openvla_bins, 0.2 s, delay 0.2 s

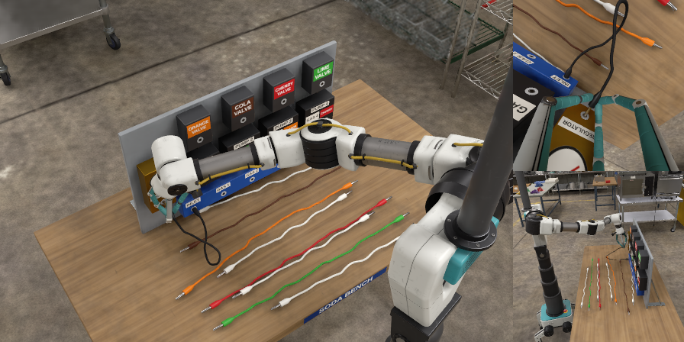R -246 119 1735, -13 54 83, -80 44 -41, 7, tips 0 -17 199, 4 4 196, -5 4 197. Base. Camera 1492, -1 -69 -73

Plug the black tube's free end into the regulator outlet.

127 125 126 131 126 130 24 128 128 128 128 128 128 128 128 128 128 128 128
